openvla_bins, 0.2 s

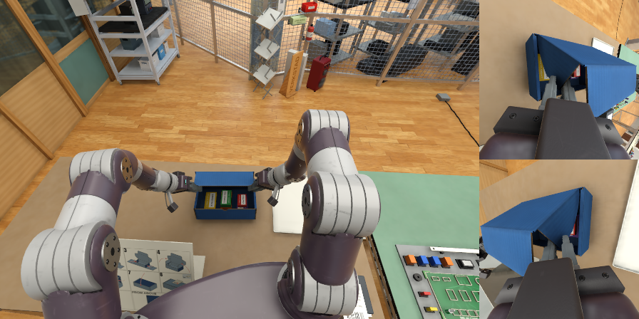R 54 111 881, -55 34 76, 84 26 48, 15. L -169 114 882, 54 24 81, 84 -22 -50, 15. Base. Camera 918, 0 -64 -77

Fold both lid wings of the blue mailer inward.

128 143 133 131 129 128 26 128 142 133 136 127 129 26 128 128 128
